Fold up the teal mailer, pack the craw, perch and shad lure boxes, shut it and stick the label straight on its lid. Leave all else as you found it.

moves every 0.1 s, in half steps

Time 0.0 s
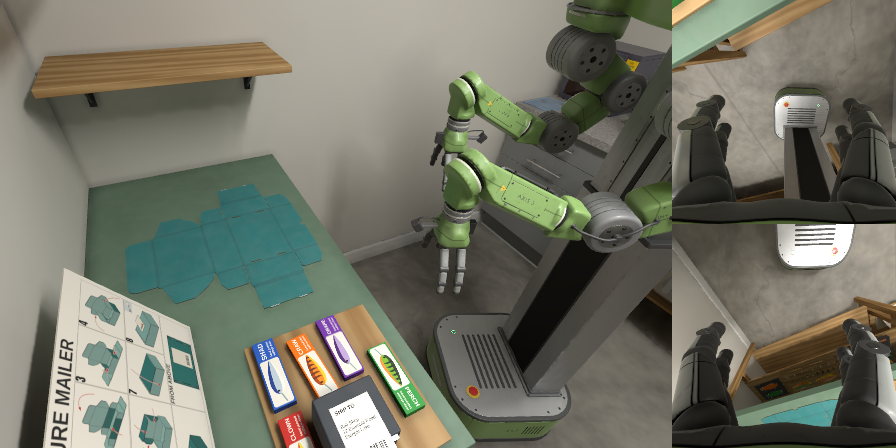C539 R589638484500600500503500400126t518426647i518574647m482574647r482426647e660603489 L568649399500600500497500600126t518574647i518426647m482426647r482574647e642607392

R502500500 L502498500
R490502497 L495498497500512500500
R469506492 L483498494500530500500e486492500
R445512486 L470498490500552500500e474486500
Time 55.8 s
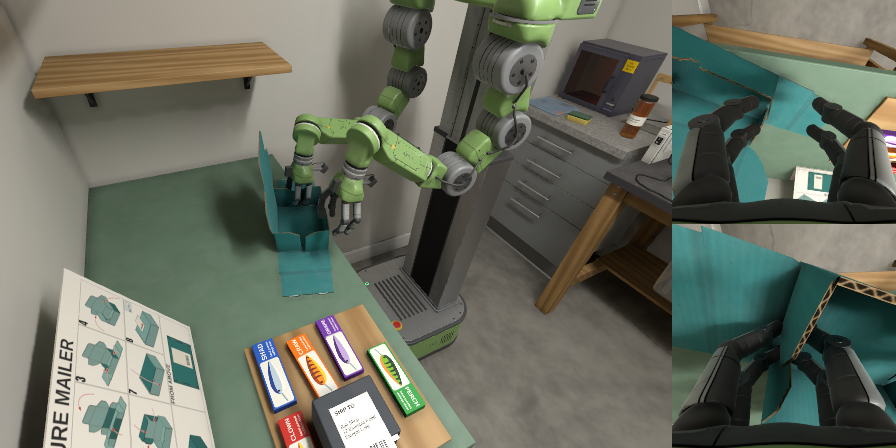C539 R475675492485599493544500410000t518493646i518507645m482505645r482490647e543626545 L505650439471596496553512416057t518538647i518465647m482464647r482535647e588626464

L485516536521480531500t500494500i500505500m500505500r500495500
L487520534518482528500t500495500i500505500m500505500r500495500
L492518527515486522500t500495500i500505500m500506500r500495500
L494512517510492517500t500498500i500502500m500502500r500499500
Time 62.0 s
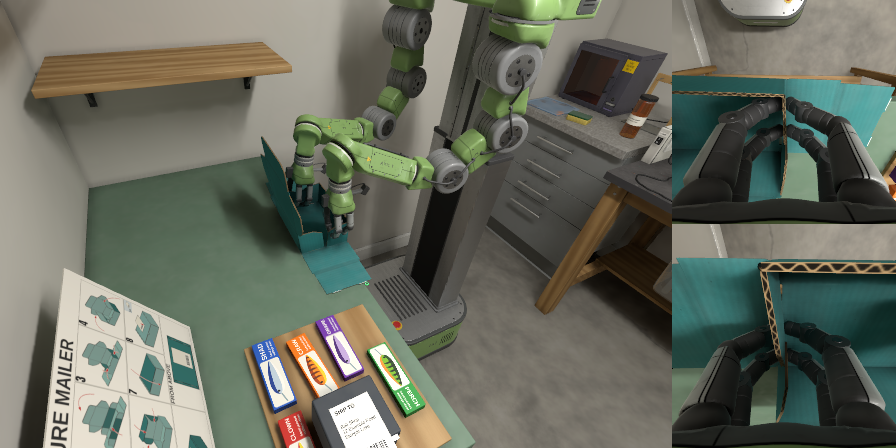C539 R476674490486599493546500411000t518492646i518506645m482506645r482492646e543626545 L509666447500600501543500410000t518507646i518493646m482495645r482508645e581623464

R507510491 L505498505
R505518495500498498500 L503500504
R506524499500498498500 Lt500487494i500517491m500516492
R504528499
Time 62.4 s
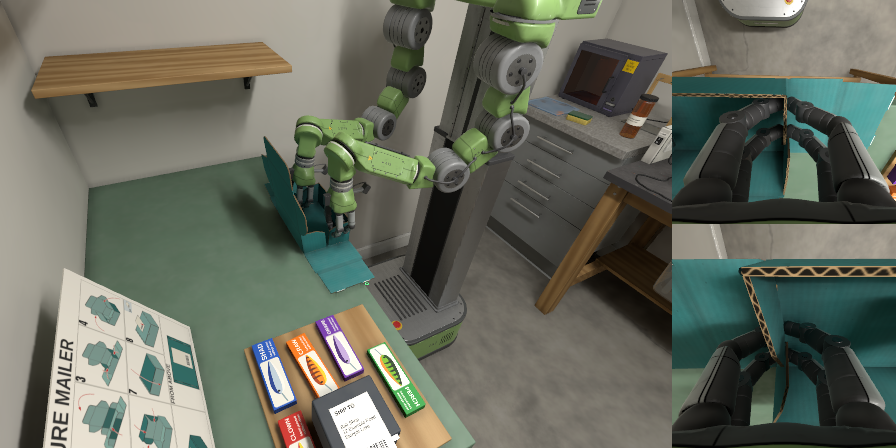C539 R477675489485599493547501412000t518492646i518506645m482506645r482492646e542626544 L509666448500600500543500410000t518508646i518494646m482495645r482508645e581623464

R504530499
hold
hold
Lt500492496i500511495m500510495r500490495
Lt500499499i500502499m500502499r500498499
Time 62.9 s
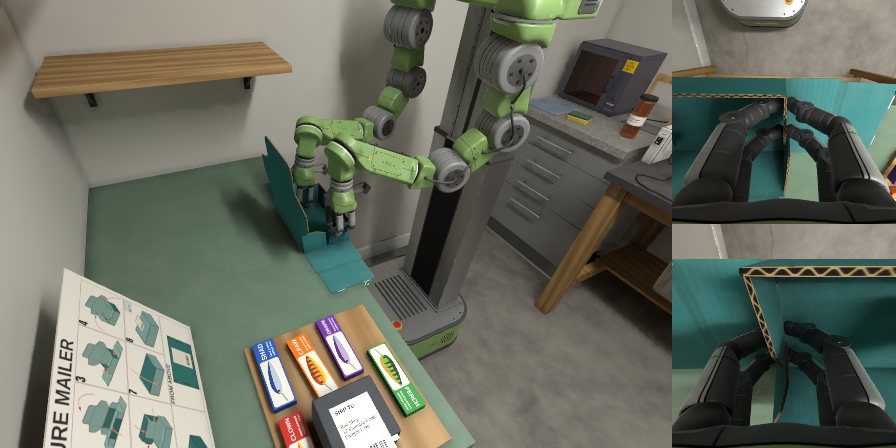C539 R477675489486599493547501412000t518493646i518506645m482506645r482492646e542626544 L509666448500600500543500410000t518508646i518494646m482494645r482509646e581623464

Lt500501500i500499500m500499500r500501500
Lt500501500i500498500m500499500r500501500
Lt500501500i500498500m500498500r500502500
Lt500502500i500497500m500498500r500502500
Lt500507500i500491500m500492500r500507500
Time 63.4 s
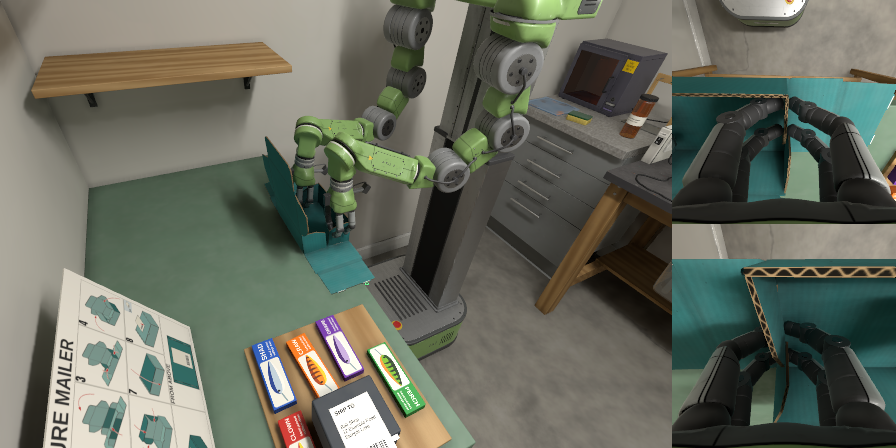C539 R477675489486599493547501412000t518493646i518506645m482506645r482492646e542626544 L509666448500600501544500410004t518511647i518491646m482492646r482511646e581623464

Lt500513499i500486500m500486500r500513500
Lt500513500i500485500m500485501r500514501
Lm500489501r500509501
hold
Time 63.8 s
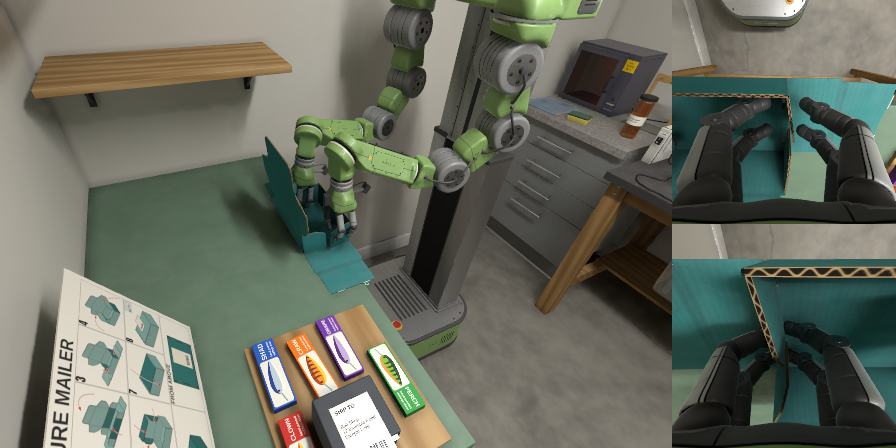C539 R477675489486599493547501412000t518493646i518506645m482506645r482492646e542626543 L509666448500600500544500410033t518525646i518476646m482477646r482525647e581623464

hold
L498500498499500504500t500502500i500497500m500497500r500502500
L495498497495498511500m500497500
L493496495491498520500r500502500
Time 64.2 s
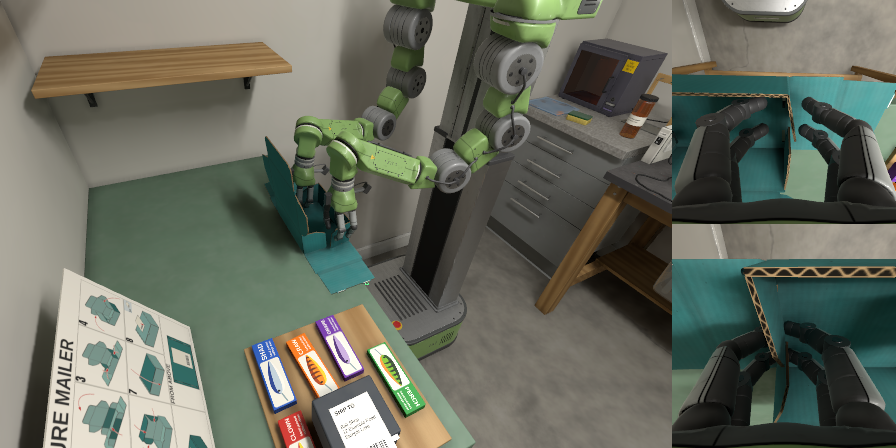C539 R477675489486599493547501412000t518493646i518506645m482506645r482492646e542626544 L509665448496600499544501410039t518527646i518473646m482473647r482527647e583624465

L491496495486500528500
L489494495483500535500
L489492493481498539500
L489492493481498539500
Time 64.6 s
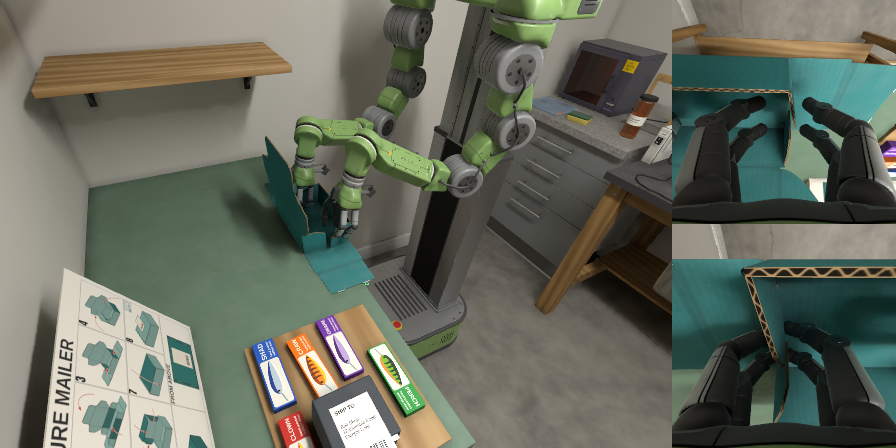C539 R477675489486599493547501412000t518493646i518506645m482506645r482492646e542626543 L506663447471595486545501411040t518528646i518472646m482472647r482528647e595630468

L489494495482500533500
L490496501486500528500
L488498512489500524500
L487500520490500518500
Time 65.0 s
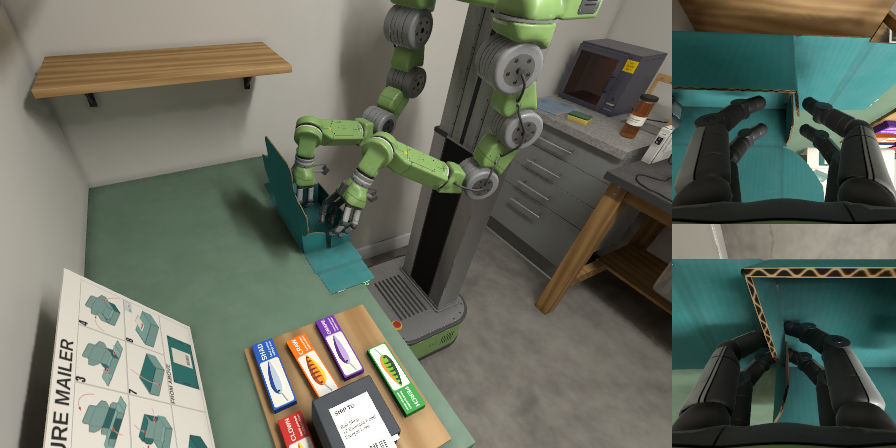C539 R477675489486599493547501412000t518493646i518506645m482506645r482492646e542626543 L504662448452584476545501411040t518528646i518472646m482472647r482528647e607632469

L485502524492500515500
L486502528496500513500
L488502532
L493500521500500500500t500505500i500496500m500495500r500505500
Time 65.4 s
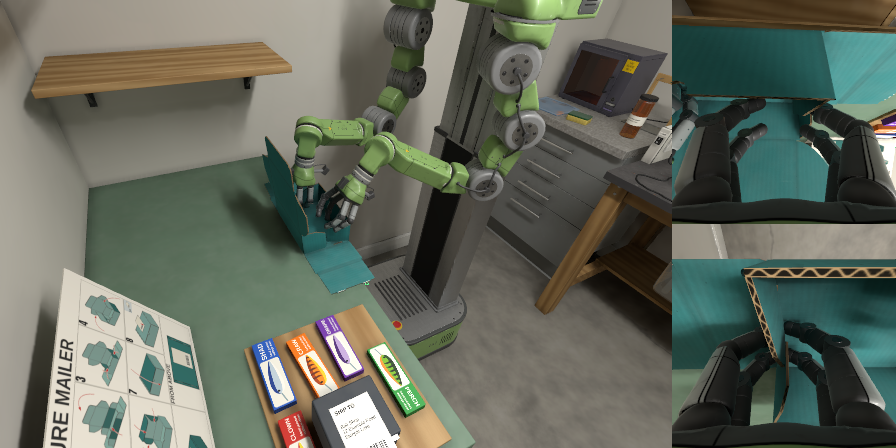C539 R477675489486599493547501412000t518493646i518506645m482506645r482492646e542626543 L502661454445579473545501411040t518528647i518472646m482472647r482528647e610632468

L504496487501500496500t500506500i500495500
L518490457507498491500i500496500
L533482447514494484500t500507500i500493500m500493500r500507500
L543474447519490477500t500511500i500488500m500488500r500512500
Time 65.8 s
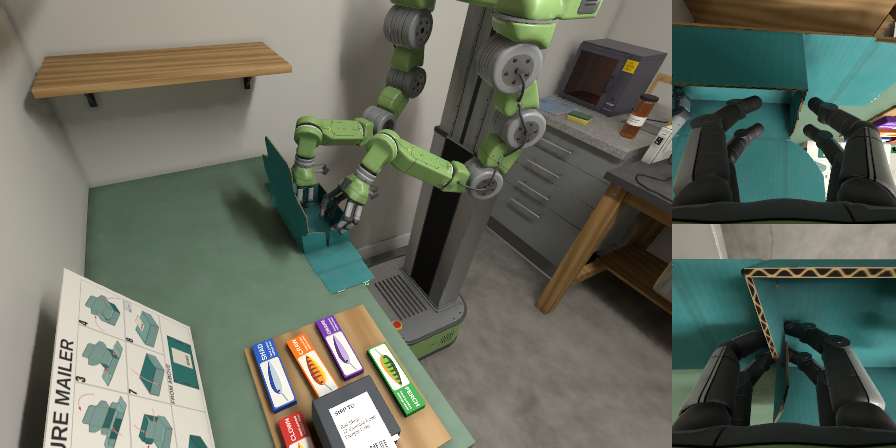C539 R477675489486599493547501412000t518493646i518506645m482506645r482492646e542626543 L506659448451583476547502412053t518535647i518466646m482466647r482534647e609631469

L547470449520486473500t500514500i500484500m500484500r500516500
L557474447522482473500t500501500i500498500m500498500r500502500e469486498
L574494449522474481500t500501500i500497500m500497500r500503500e501488506
L584512454518470487500t500506500i500494500m500494500r500506500e531492516
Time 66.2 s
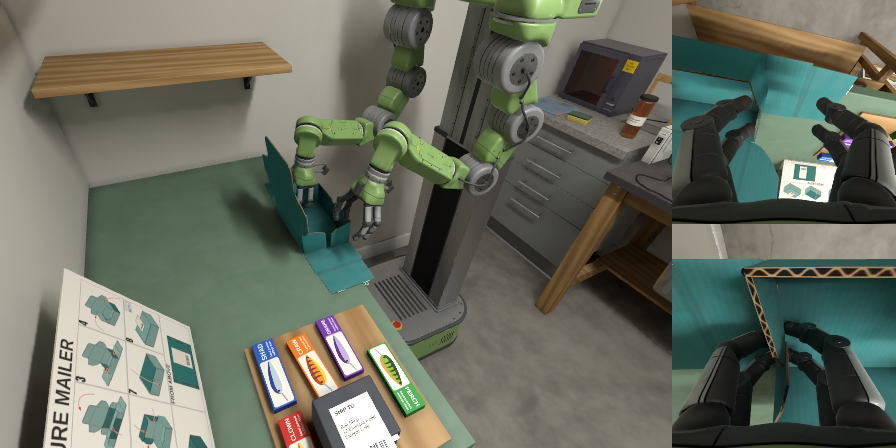C539 R477675489486599493547501412000t518493646i518506645m482506645r482492646e542625544 L520654438468593485559507420071t518543647i518457647m482457647r482543647e605628470

L587524461515468492500t500513500i500487500m500487500r500513500e542496526
L576526469511470494500t500517500i500483500m500484500r500517500
L559522477507478495500t500516500i500482500m500482500r500518500
L538516484506484497500t500518499i500482499m500482499r500518499
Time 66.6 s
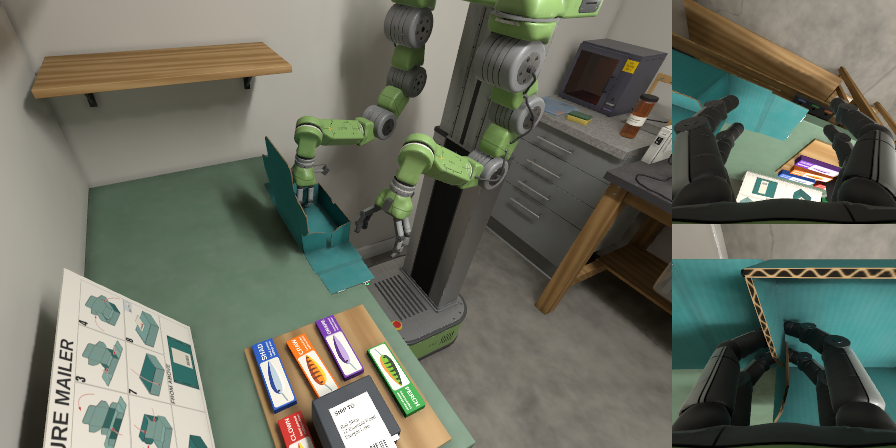C539 R477675489486599493547501412000t518493646i518506645m482506645r482492646e542625544 L537659431474596488575512434108t518562647i518438647m482438647r482562648e614627476

L517510492t500516497i500483496m500483496r500517496
Lt500516494i500483493m500483493r500516493
Lt500514492i500483490m500483490r500517490
Lt500517489i500482489m500481489r500518489
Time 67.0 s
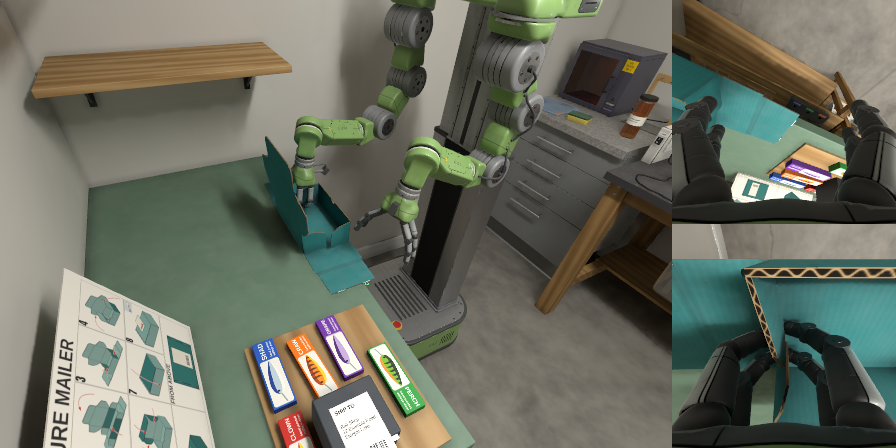C539 R477675489486599493547501412000t518493646i518506645m482506645r482492646e542625544 L540660431475596488577512437126t518584641i518417641m482417641r482583641e615627478

Lt500518486i500481488m500481488r500519488
hold
Lr500507495
Lt500501498m500498498
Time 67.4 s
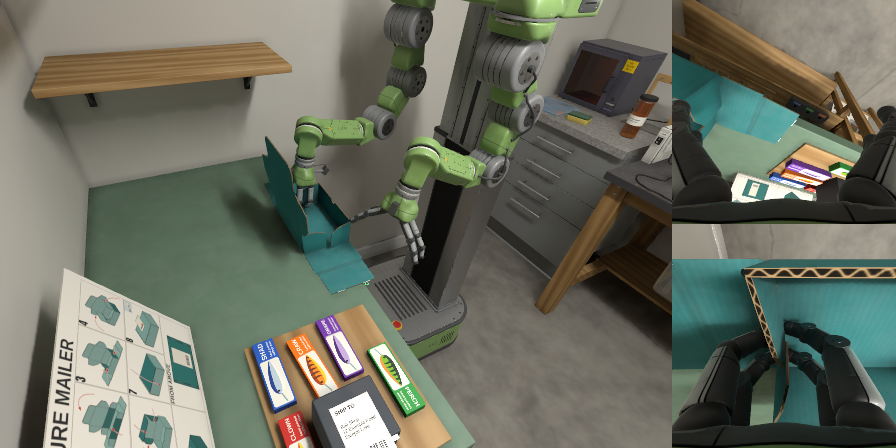C539 R477675489486599493547501412000t518493646i518506645m482506645r482492646e542625544 L540660431475596488577512437126t518601628i518398629m482399629r482601630e615627478

L493502495r500501499
hold
L495502495
hold
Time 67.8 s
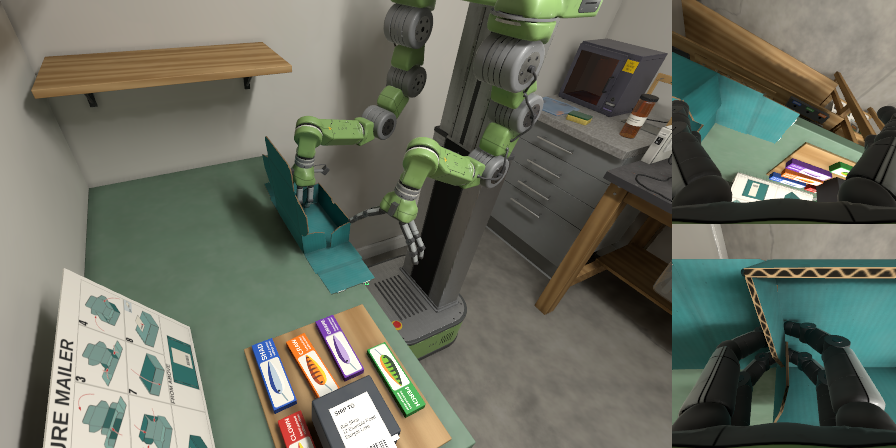C539 R477675489486599493547501412000t518493646i518506645m482506645r482492646e542625544 L539660430475596488577512437126t518600627i518398629m482398629r482602629e614627477

hold
hold
L490500501504486497500t500494505i500505504m500506504r500494504
L482500505507474495500t500492507i500509505m500509505r500491505
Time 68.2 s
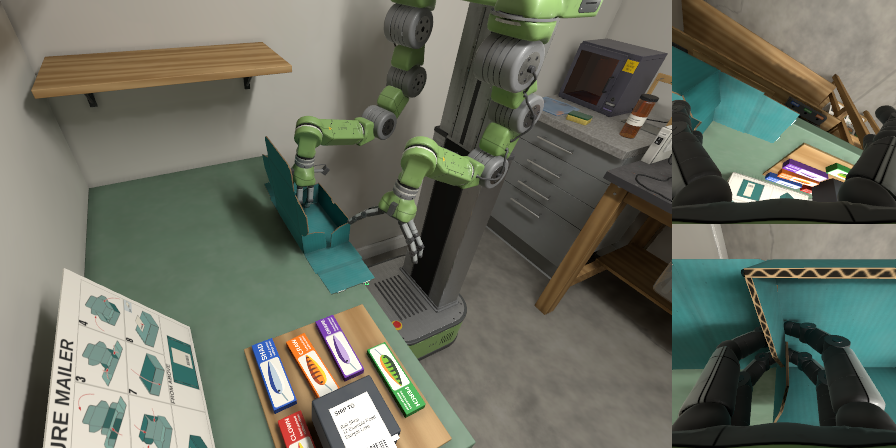C539 R477675489485599493547501412000t518493646i518506645m482506645r482492646e542625544 L538660430477596488581512443126t518597630i518401631m482401631r482599631e613627477

L481500507507468495500t500488510i500512508m500513509r500487508
L481498507507468495500t500494505i500511507m500512508r500488508
L481498507507468495500t500492506i500511507m500511507r500488508
L480498505507468495500t500494505i500511507m500508506r500493505
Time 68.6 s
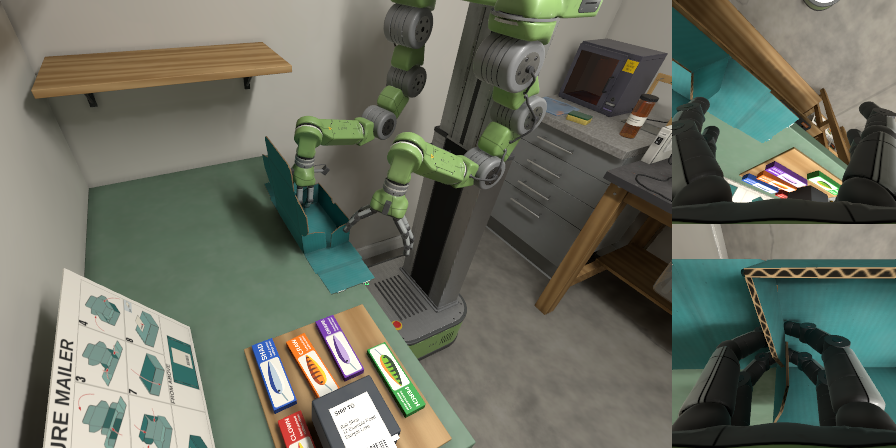C539 R477675489486599493547501412000t518493646i518506645m482506645r482492646e542625544 L535659432483598488593512465126t518586639i518415640m482415640r482584640e609625473

L480500505507468495500t500489507i500512507m500507505r500491506
L481500507507468495500t500489507i500507504m500507504
L481498507507466495500t500489504i500509503m500508504r500489504
L480498505508466497500t500492502i500506502m500510503
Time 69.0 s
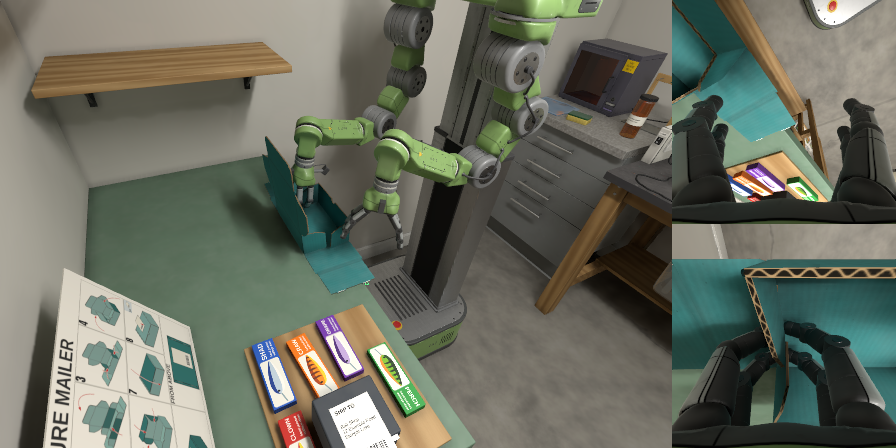C539 R477675489486599493547501412000t518493646i518506645m482506645r482492646e542625544 L531658434490599490599509491126t518573646i518426645m482424645r482574646e604623470

L480498505508468497500t500493501i500509502m500513502r500489502
L480498505509468495500t500496500i500510501m500511500r500492500
L480498505509468495500t500496500i500513500m500511500r500489500
L481500507508468497500t500494500i500511500m500510500r500489500
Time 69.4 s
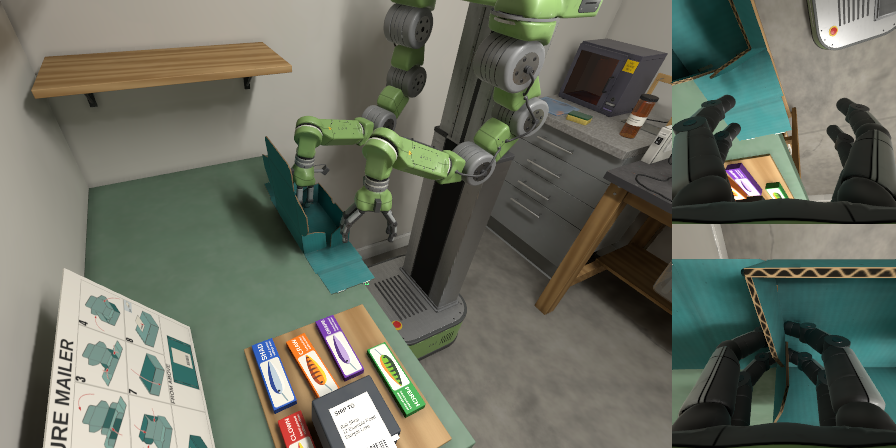C539 R477675489486599493547501412000t518493646i518506645m482506645r482492646e542625544 L528658436495600494599506516110t518566647i518440647m482439647r482561647e598619467

L481500507508468497500t500491500i500511500m500511500r500488500
L480498505507468495500t500491500i500506500m500511500r500489500e477490491
L480500505507468495500t500492500i500509500m500511500r500489500
L480506505505470495500t500492500i500512500m500506500r500494500
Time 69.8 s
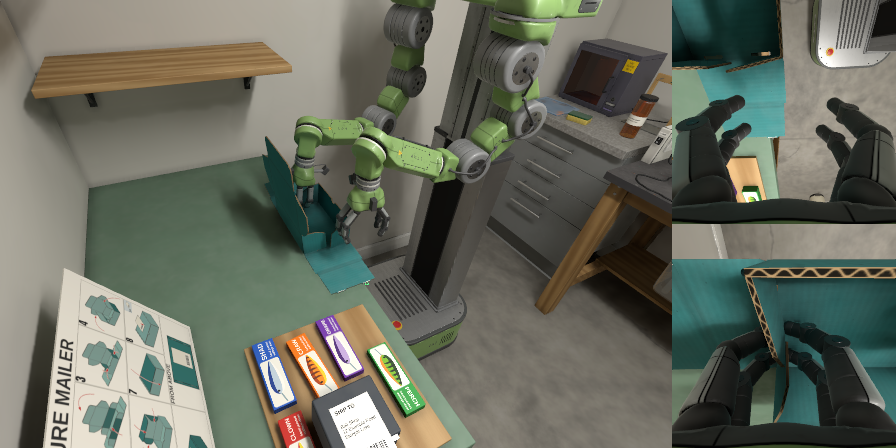C539 R477675489486599493547501412000t518493646i518506645m482506645r482492646e542625544 L524658437499600499592501539088t518555647i518450647m482453647r482547647e593616466

L480518505504480497500t500492500i500512500m500508500r500492500
L479528505502492500500t500491500i500512500m500507500r500493500
L477532509t500491500i500510500m500511500r500489500
L478528515t500491500i500506500m500512500r500488500
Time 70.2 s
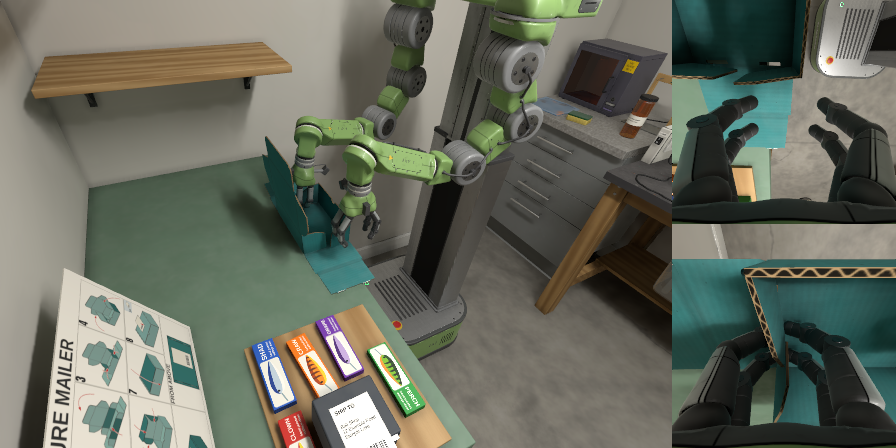C539 R477675489486599493547501412000t518493646i518506645m482506645r482492646e542625544 L520663440500600500589500545063t518543647i518464647m482463647r482538647e590617465

L474518532t500492500i500505500m500506500r500494500
L472508546t500490500i500507500m500506500r500494500
L475502548t500488500i500505500m500505500r500495500
L480502545t500488500i500507500m500508500r500493500
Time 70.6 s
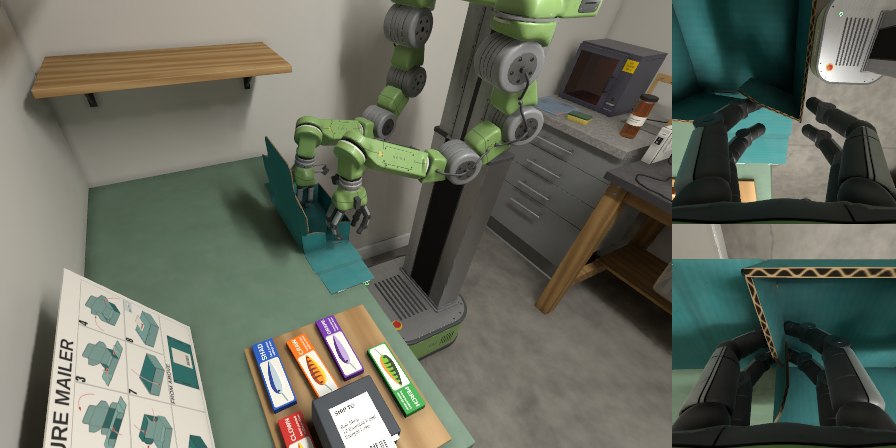C539 R477675489486599493547501412000t518493646i518506645m482506645r482492646e542625544 L515665449500600499589500545044t518530647i518470647m482470647r482530647e588617465

L486502540t500487500i500511500m500511500r500489500
L491502534t500498499i500505499m500504499r500496499
L495502523502500500500t500498498i500507498m500506498r500494498
L498502514i500505497r500496497
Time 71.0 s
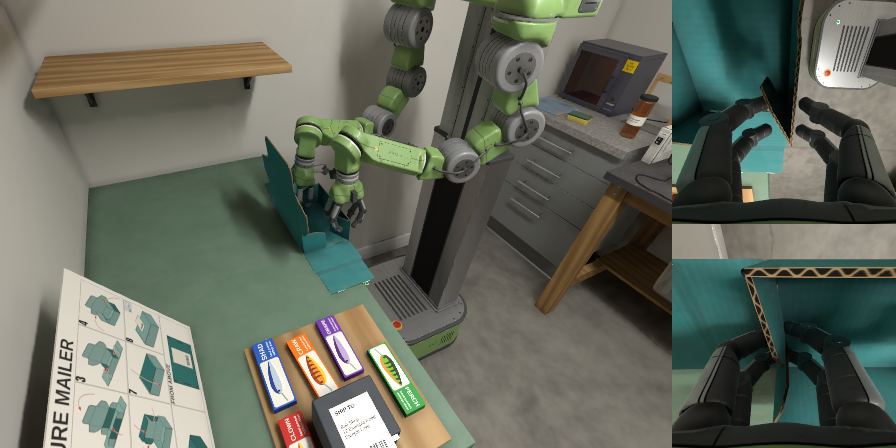C539 R477675489486599493547501412000t518493646i518506645m482506645r482492646e542625544 L514665456500600500589500545029t518523646i518478646m482479646r482522645e588617467

Lt500496498i500508497m500507497r500493497
Li500507498m500506498
Lt500493499i500510498m500508498r500492499
Lm500506499
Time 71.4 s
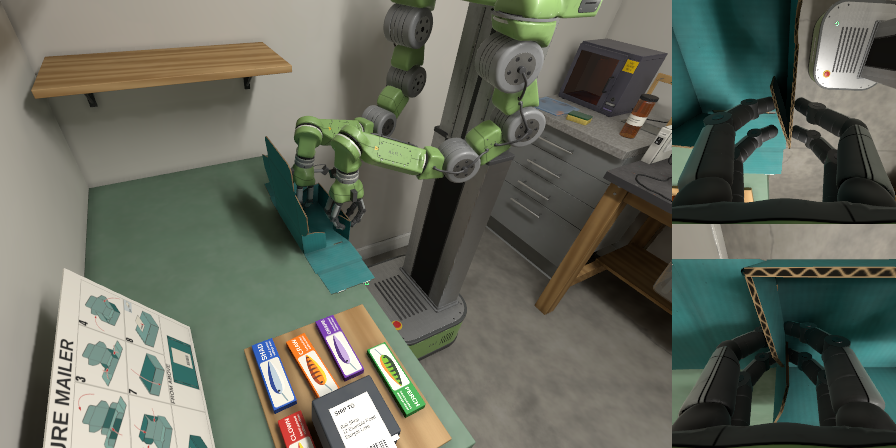C539 R477675489486599493547501412000t518493646i518506645m482506645r482492646e542625544 L514665457500600500589500545016t518517644i518485644m482487643r482514643e588616467

Lt500495499i500507498m500506499r500494499
Lt500496500i500507499m500505500r500493499
Lt500496500i500506499m500504500
Lr500494499
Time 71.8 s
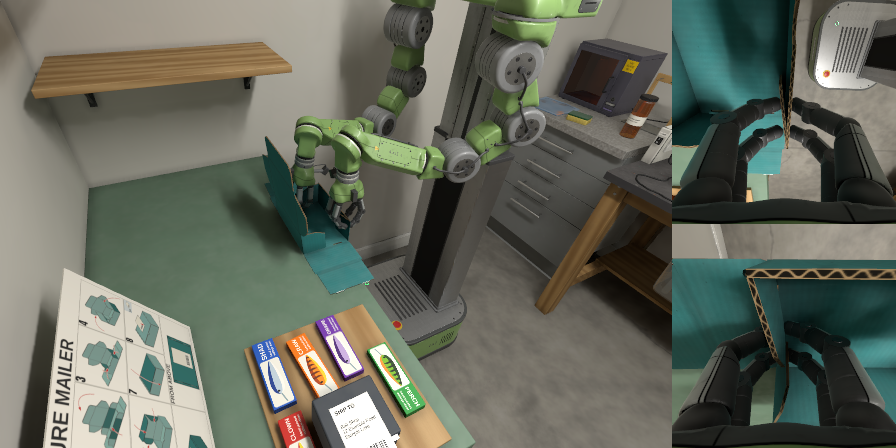C539 R477675489486599493547501412000t518493646i518506645m482506645r482492646e542625544 L514665457500600500589500545007t518513644i518490644m482492643r482512644e588616467

Lt500501500i500499500m500498501r500499500
Lt500506502i500493502m500490503r500506502
Lt500510502i500488503m500485504r500511503
L498502498i500489503r500511503
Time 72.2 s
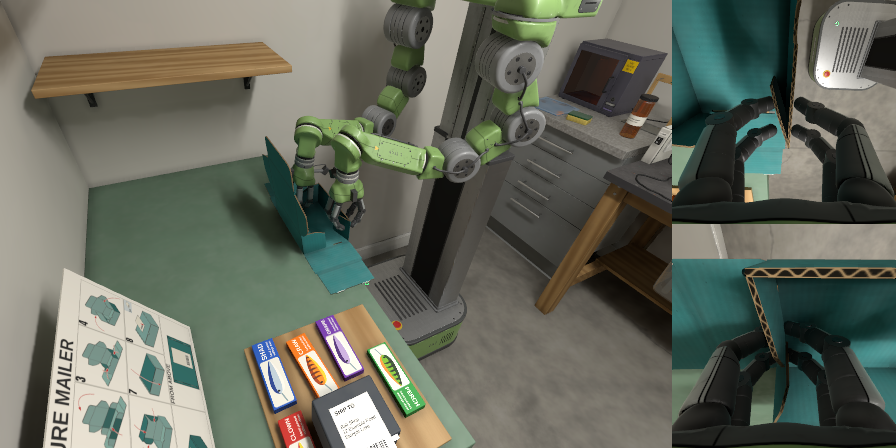C539 R477675489486599493547501412000t518493646i518506645m482506645r482492646e542625544 L514665457500600500589500545023t518520646i518481646m482482646r482519646e588616467

Li500491502r500507501
Lm500497500
Li500497500
L499498496t500503500i500496499m500497500r500502500
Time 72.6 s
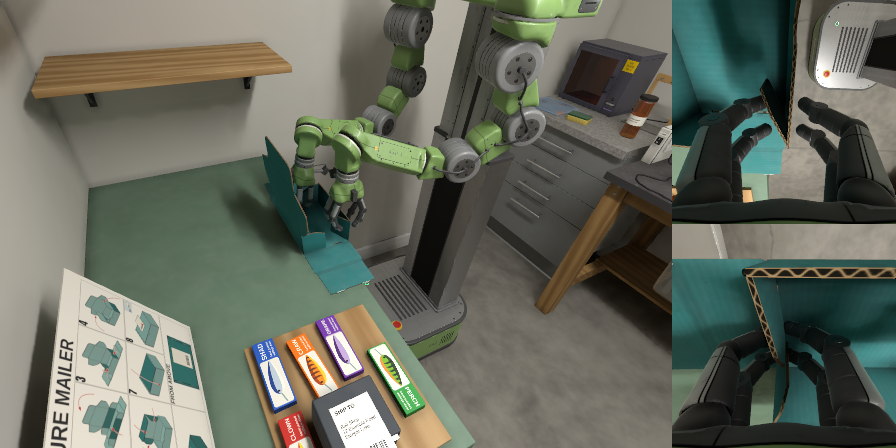C539 R477675489486599493547501412000t518493646i518506645m482506645r482492646e542625544 L514665457500600500589500545033t518523646i518474647m482477647r482523647e588616467

L503484479t500508500i500491499m500491500r500508500
L508468460500502500500t500503500i500496499m500497500r500503500
L523454450498512502500t500506500i500493499m500494500r500506500e512490496
L537450448494528503500t500509500i500493500m500490500r500509500e526492500
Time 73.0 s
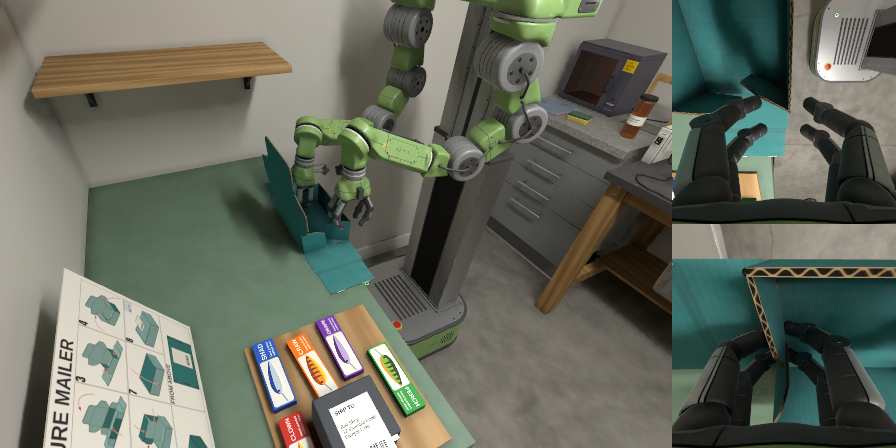C539 R477675489486599493547501412000t518493646i518506645m482506645r482492646e542625544 L518657448499600499592502539048t518530646i518466646m482471647r482530647e590615466

L545474449489550506500t500515500i500489500m500485500r500515500e546504508
L550504452483570508500t500517500i500487500m500483500r500517500
L554520456481580509500t500517500i500484500m500482500r500518500
L552520456481582511500t500517500i500483500m500482500r500518500
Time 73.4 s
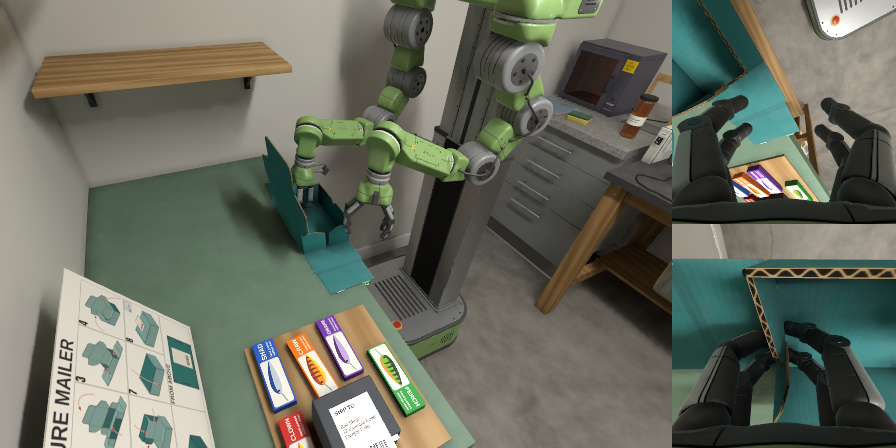C539 R477675489486599493547501412000t518493646i518506645m482506645r482492646e542625543 L529656438488599490599510487086t518551647i518449647m482450647r482550647e602620469

L551520458481578509500t500516500i500482500m500482499r500518499
L545516461483570508500t500517500i500482500m500482499r500518499
L536514469487554506500t500516499i500483498m500482498r500518498
L525512478490540503500t500515496i500483495m500482495r500518495
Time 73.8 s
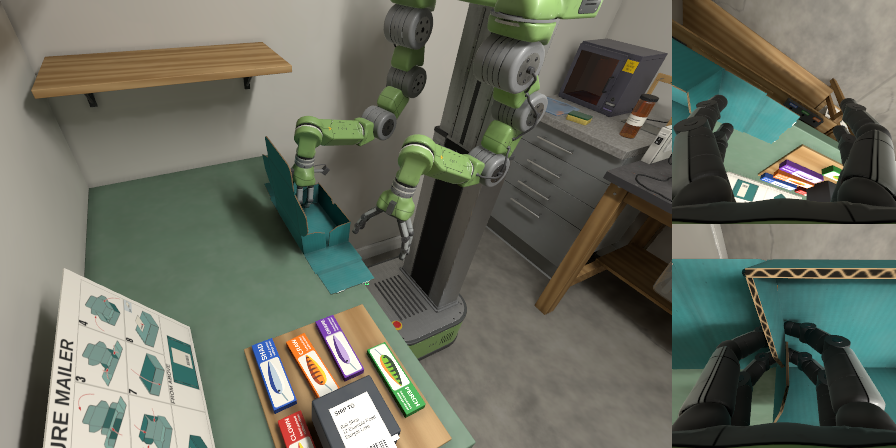C539 R477675489486599493547501412000t518493646i518506645m482506645r482492646e542625543 L539660431476596488581513443126t518574646i518426646m482426646r482574646e613625476

L510506488494522501500t500516492i500483492m500483492r500517492
Lt500517489i500482489m500483489r500517489
L495502497t500518486i500481488m500481488r500519488
Lt500514488i500485489m500484489r500516489e498512498
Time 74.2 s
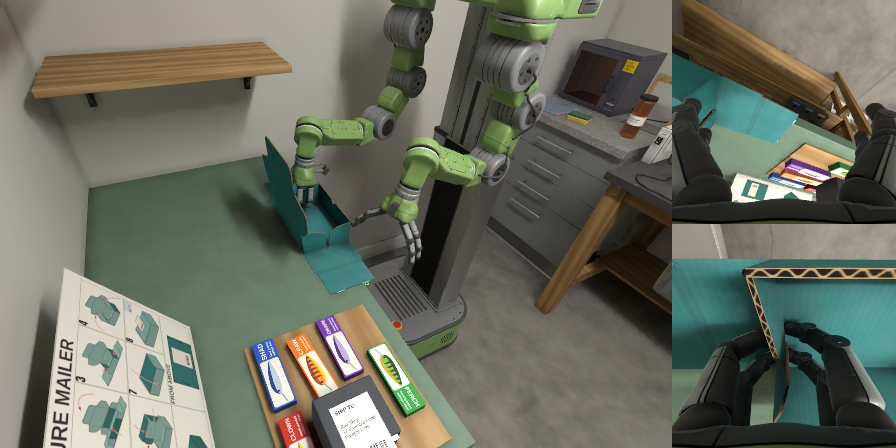C539 R477675489486599493547501412000t518493646i518506645m482506645r482492646e542625543 L540660430475596488577512437126t518596632i518404633m482404633r482596633e615626478

hold
Lm500496497
Lm500499499r500501499
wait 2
L513512508504492499500
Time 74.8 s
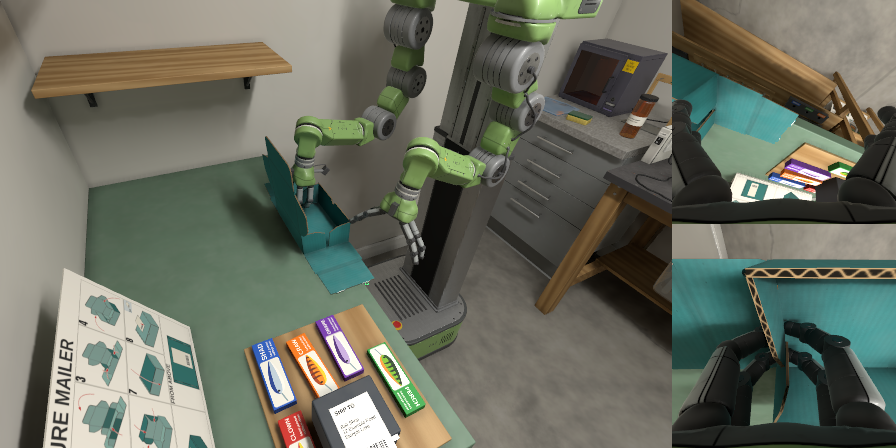C539 R477675489486599493547501412000t518493646i518506645m482506645r482492646e542625544 L540660430475596488577512438126t518601627i518400630m482398629r482602629e614627477

R498502498500500500500 L498502498500500500500
hold
hold
hold
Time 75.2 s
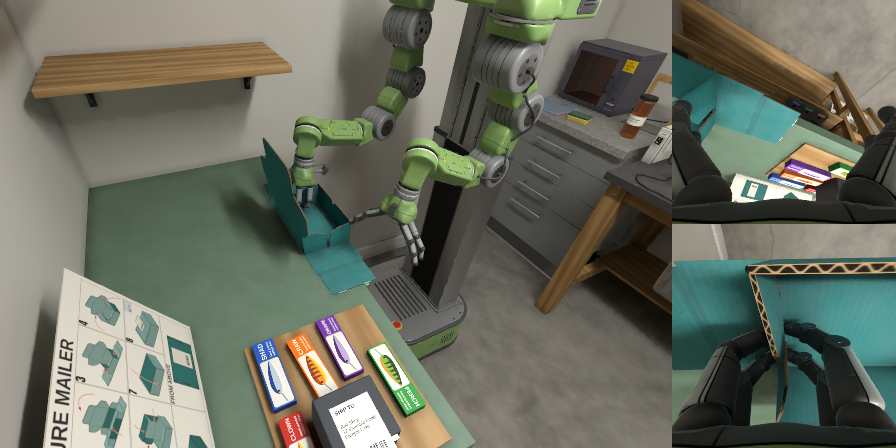C539 R476674489486599494547501412000t518492646i518506645m482506645r482492646e542625543 L539660429475596488577512438126t518601627i518400630m482398629r482602629e615627478

hold
hold
hold
Le491516495
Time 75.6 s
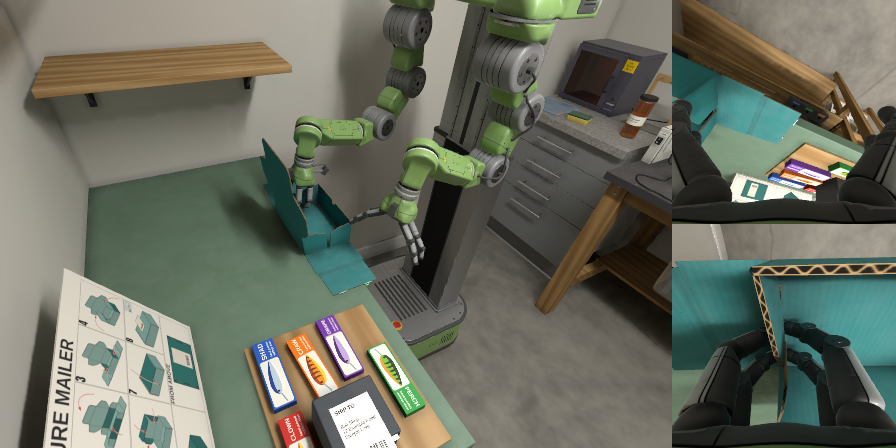C539 R476674489485599493547501412000t518492646i518506645m482506645r482492646e542625543 L539660430475596488577512438126t518601627i518400630m482398629r482602629e615626478

Rt501514493 Le489526492
hold
Le486532490
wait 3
R503510504
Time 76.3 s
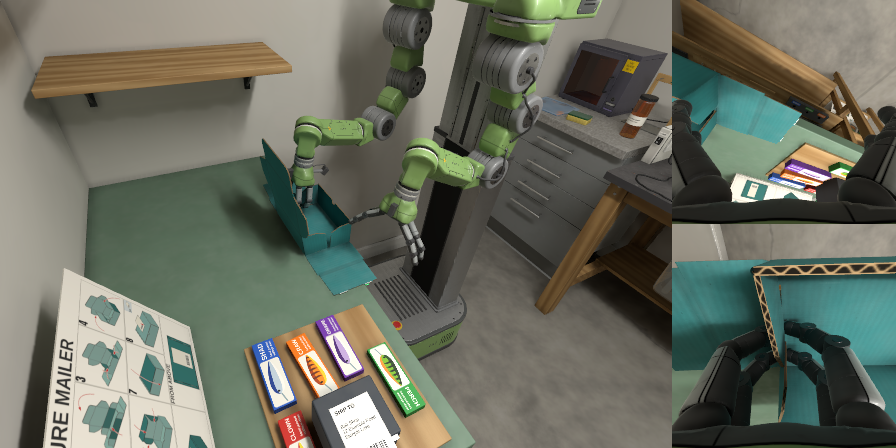C539 R476674489485599493547501412000t518492646i518506645m482506645r482492646e542625544 L539660430475596488577512438126t518601627i518400630m482398629r482602629e614628477

R502514502
R506516497
R509516493
R510518488
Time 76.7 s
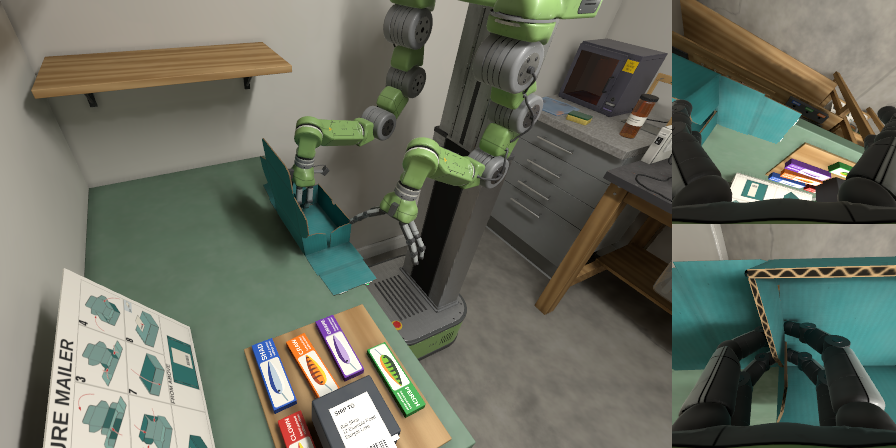C539 R476674488485599493547501412000t518492646i518506645m482506645r482492646e542625543 L539660430475596488577512438126t518601627i518400630m482398629r482602629e614628477

R510520488
R509524493
R508530497
hold
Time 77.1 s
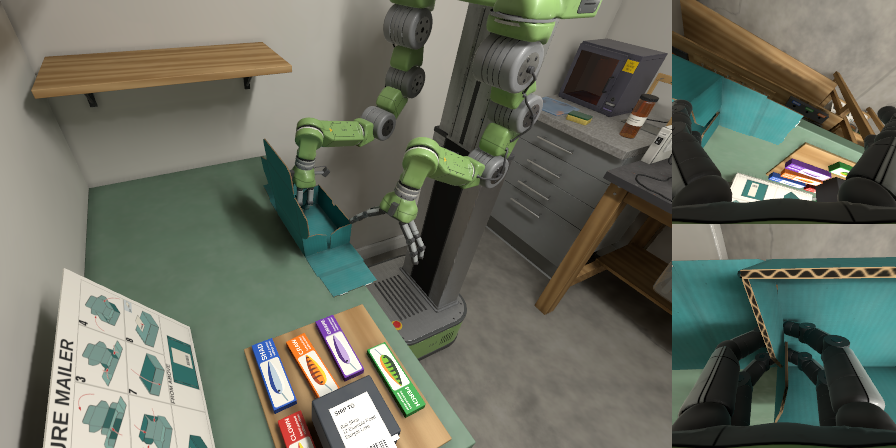C539 R477675487484599494547502412000t518492646i518505645m482506645r482492646e542625542 L539660430475596487577512438126t518601627i518400630m482398629r482602629e614628477

R506530499
hold
hold
L506500501505496491500i500498499
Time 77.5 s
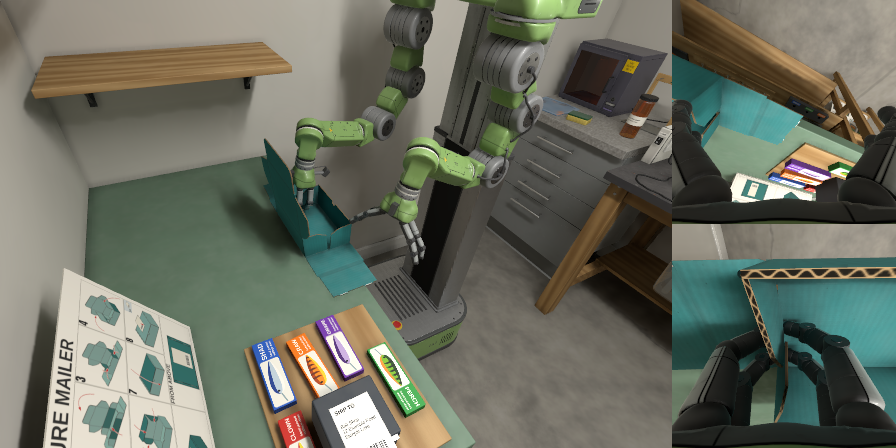C539 R477675487485599494547502412000t518492646i518505644m482506645r482492646e541625542 L540660430476596488578511438126t518601627i518400630m482398629r482602629e614628477

L517498506510490484500i500497498
L529502506515486480500e480494489
L538514501521482477500e479500491
Re507508507 L550536481523480480500e482492501
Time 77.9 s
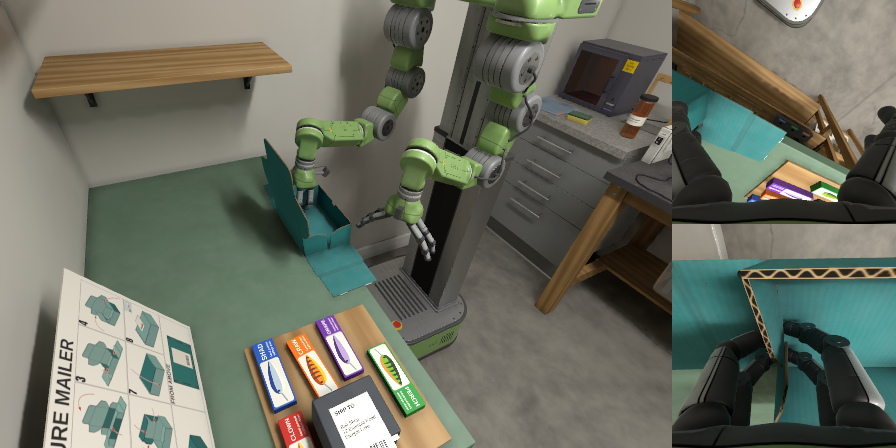C539 R477675487485599494547502412000t518492646i518505644m482506645r482492646e541625542 L548662431491600498586507449126t518601627i518397628m482398629r482602629e611626476

L558560466524478486500
L557578464523478493500
L548586467520482495500
L529596476512486500500
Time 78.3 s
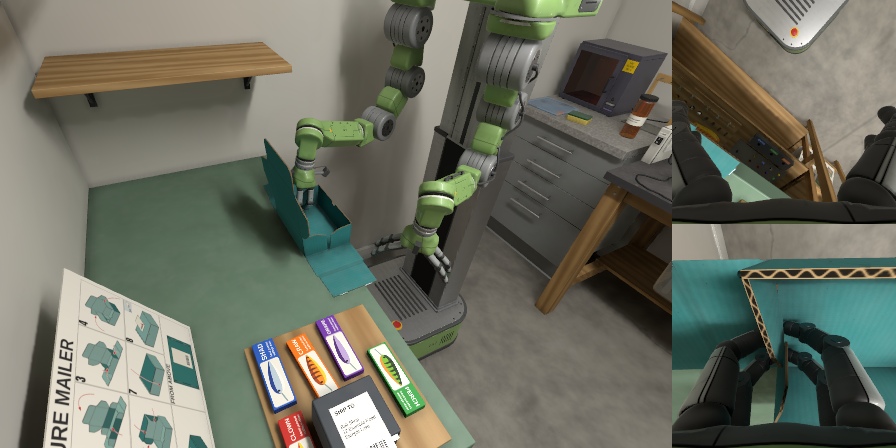C539 R477675487485599494547502412000t518492646i518505644m482506645r482492646e541625542 L560679425495599514592510463126t518601627i518397628m482398629r482602629e608628477

L510600486505492505500
L493582491497494508500
L478558489494494513500
L468534486490494516500
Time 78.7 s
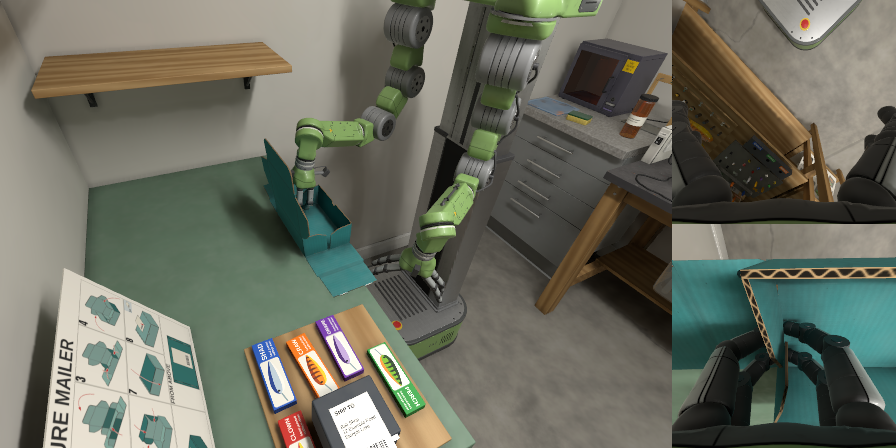C539 R477675487485599494547502412000t518492646i518505644m482506645r482492646e541625542 L558695423486598513593517468126t518601627i518397628m482398629r482602629e608632479

L464516487490496518500
L464496487490496518500
L470480490490496516500
L479460493493498511500
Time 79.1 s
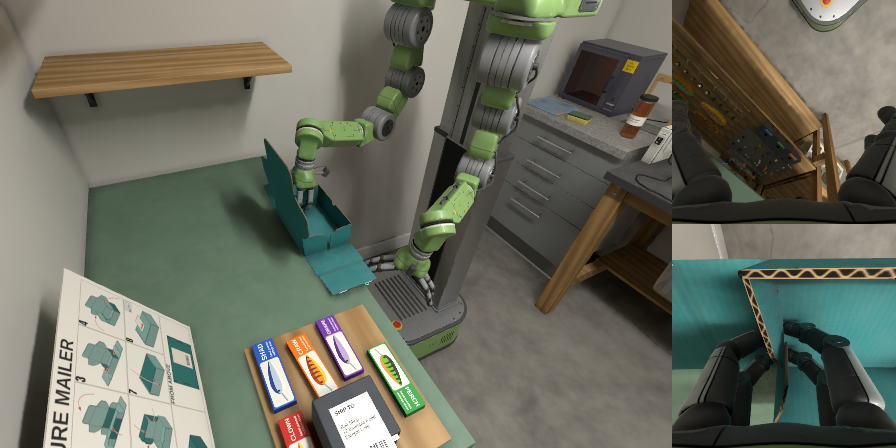C539 R477675487485599494547502412000t518492646i518505644m482506645r482492646e541625542 L551693421475597506592526469126t518601627i518397628m482399629r482602629e609632480

L485444496495504507500
L480436499493516505500
L474436502490528501500m500498499
L472448502488534498500
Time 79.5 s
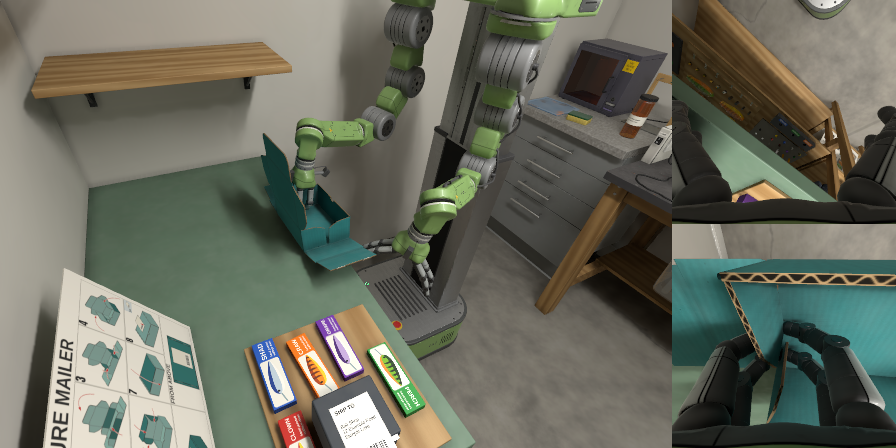C539 R477675486485599494547502412000t518492646i518505644m482506645r482492646e541625542 L547679421473596503585526454126t518601627i518397628m482398629r482602629e609631480

L474462500489530495500m500498498
L484480498495518497500
L492496497500506498500
L496502499m500497497
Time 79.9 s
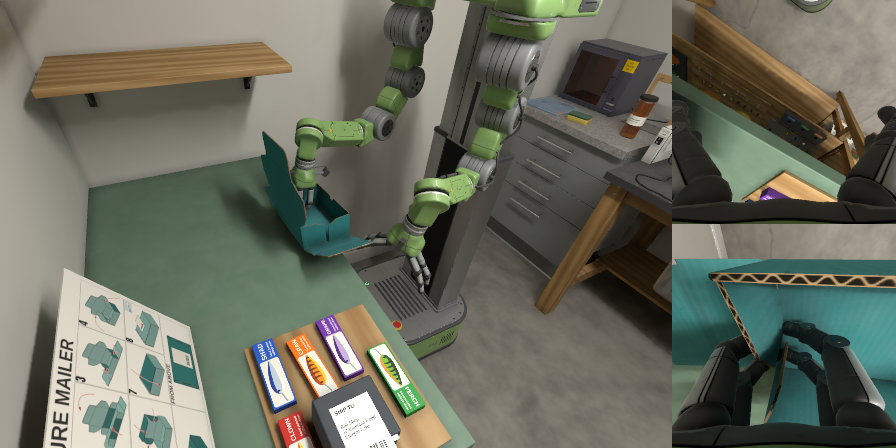C539 R477675486485599494547502412000t518491646i518505644m482506645r482492646e541625542 L544675421475597503580522444126t518601627i518397628m482399629r482602629e608630477

hold
hold
R506534501 L501498492506502501500
R506538501 L504494483510502503500
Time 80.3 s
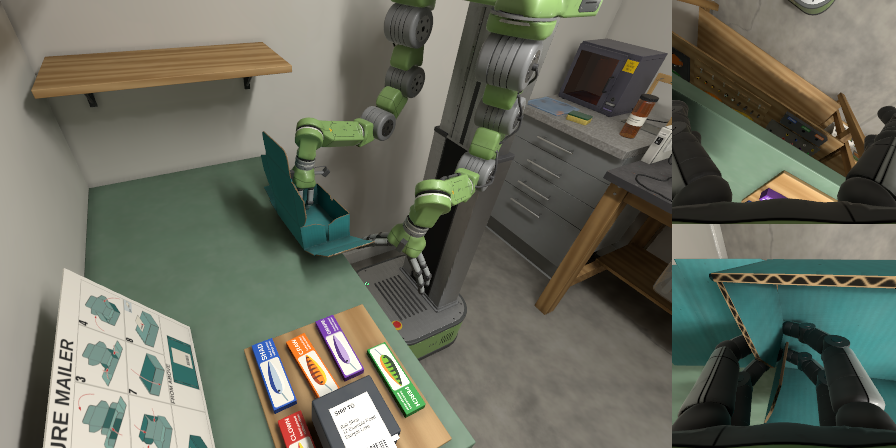C539 R477675486485599494547502412000t518492646i518505644m482506645r482492646e541625542 L545674420475597506580524444126t518601627i518397628m482398629r482602629e607630476

L505494477515502504500
L504492473517504504500m500497497
L502484473515506504500
L499474478510506503500
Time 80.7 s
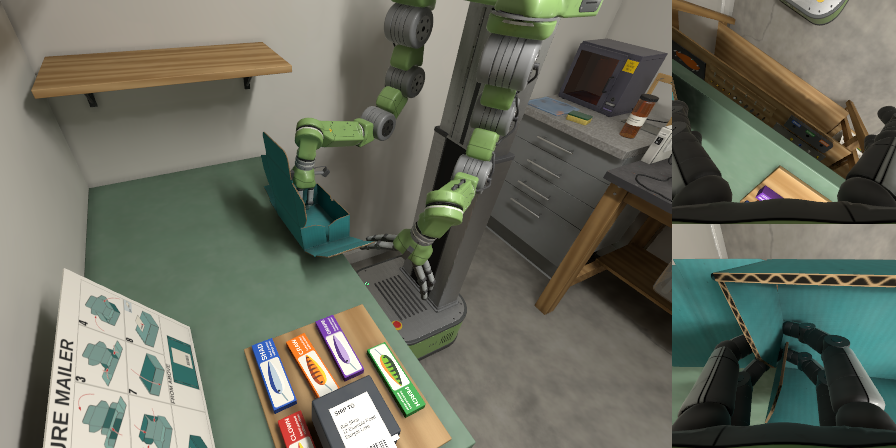C539 R477675486485599494547502412000t518492646i518505644m482506645r482492646e541625542 L546671415472594517577533445126t518601627i518397628m482399629r482602629e602629470

R506538501 L492466487502508500500
L485462496495510497500
L482462503491512493500m500495496
L481466507489510493500
